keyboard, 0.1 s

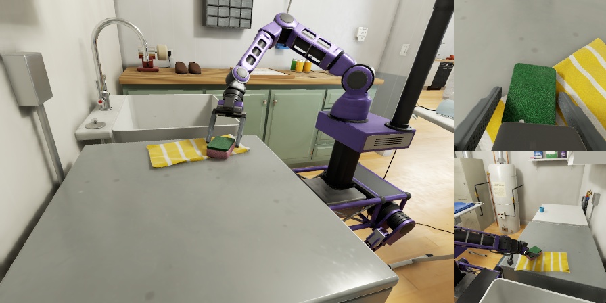R 1 285 656, -16 67 -73, -97 1 23, 79. Camera 319, 2 44 90, 100 -5 0

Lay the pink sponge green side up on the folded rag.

> s1
